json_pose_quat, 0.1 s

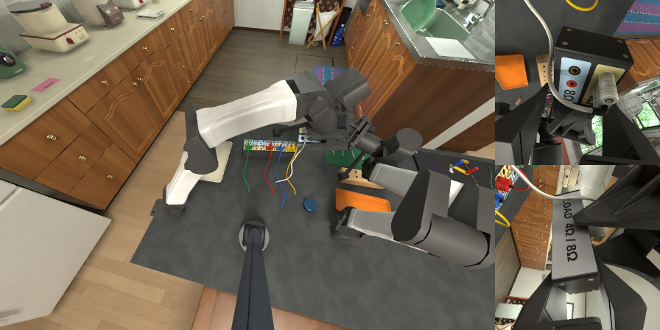R 312 -193 220, 50 86 7, -45 20 87, 40. L 300 -165 228, 38 -53 -75, 89 0 45, 75. Camera -92 9 631, 53 7 -85, 13 -99 0
{"right": {"position": [0.312, -0.193, 0.220], "rotation": [0.363, 0.006, 0.683, 0.634], "gripper": 0.040}, "left": {"position": [0.300, -0.165, 0.228], "rotation": [0.349, 0.706, 0.615, -0.033], "gripper": 0.075}}

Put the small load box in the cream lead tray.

{"right": {"rotation": [0.362, 0.007, 0.683, 0.634], "gripper": 0.030}, "left": {"position": [0.305, -0.167, 0.215], "rotation": [0.344, 0.708, 0.617, -0.031]}}
